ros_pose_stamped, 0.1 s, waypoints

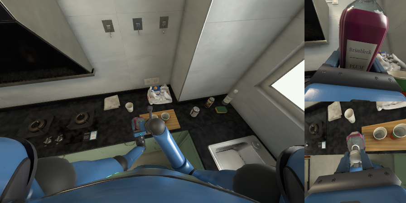R 389 67 301, 44 35 -83, 35 -91 -20, 33. L 479 129 166, 79 14 59, 33 -92 -22, 73. Base. Head 2 53. Camera 105 2 915, 61 2 -80, 3 -100 0
right_pose: {position: {x: 0.3889, y: 0.0671, z: 0.3013}, orientation: {x: -0.945, y: -0.147, z: -0.254, w: 0.148}}
right_gripper: {position: 0.0330}
left_pose: {position: {x: 0.4786, y: 0.1289, z: 0.1662}, orientation: {x: -0.452, y: 0.021, z: -0.869, w: 0.201}}
left_gripper: {position: 0.0733}
base: {forward: 0.0000, left: 0.0000, turn_left: 0.000}
head: {pan: 0.029, tilt: 0.920}

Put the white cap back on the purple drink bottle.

right_pose: {position: {x: 0.4007, y: 0.0775, z: 0.2772}, orientation: {x: -0.944, y: -0.143, z: -0.256, w: 0.149}}
right_gripper: {position: 0.0275}
left_pose: {position: {x: 0.4792, y: 0.1289, z: 0.1663}, orientation: {x: -0.454, y: 0.021, z: -0.868, w: 0.201}}
left_gripper: {position: 0.0706}
base: {forward: 0.0002, left: -0.0001, turn_left: 0.000}
head: {pan: 0.035, tilt: 0.918}
